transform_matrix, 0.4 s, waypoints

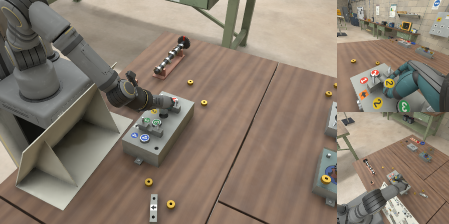R 491 124 958, -23 51 -83, 92 40 0, 16, tips 13 20 104, 13 59 105, 6 37 56. Base. Camera 836 -501 1635, -33 63 -70, 88 47 0
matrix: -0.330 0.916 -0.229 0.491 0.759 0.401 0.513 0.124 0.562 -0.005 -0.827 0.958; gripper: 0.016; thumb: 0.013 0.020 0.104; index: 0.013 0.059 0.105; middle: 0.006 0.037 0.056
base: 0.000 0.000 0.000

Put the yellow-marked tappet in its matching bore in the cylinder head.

matrix: -0.549 0.732 -0.404 0.454 0.599 0.681 0.422 0.153 0.584 -0.010 -0.812 1.035; gripper: 0.001; thumb: 0.014 0.025 0.103; index: 0.014 0.055 0.104
